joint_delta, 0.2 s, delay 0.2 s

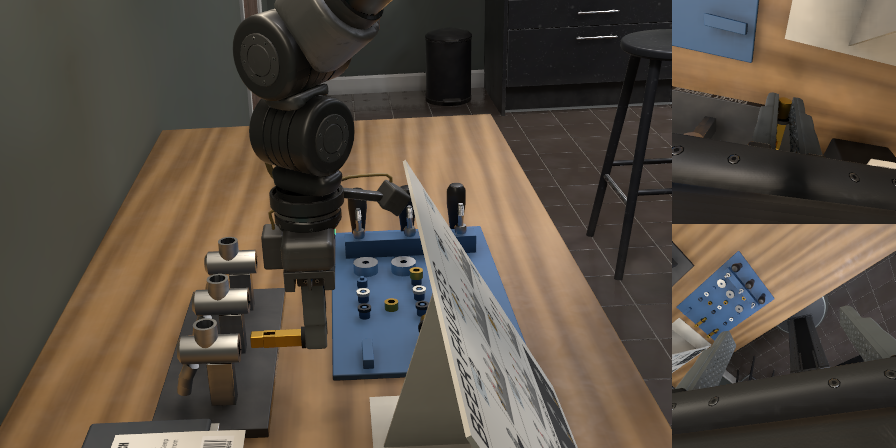R joints 149 -9 -132 96 -29 53 -157, 457 20 511, 0 0 -100, 0 -100 0, 110. L joints 85 71 -123 91 -52 -2 -49, 392 571 92, -1 0 -100, -36 93 0, 13. Torso joints 909. Camera 66 1291 552, 35 -85 -40, -93 -36 -5

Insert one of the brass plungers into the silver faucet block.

R500500500501500500500500 L484492500490517500500487
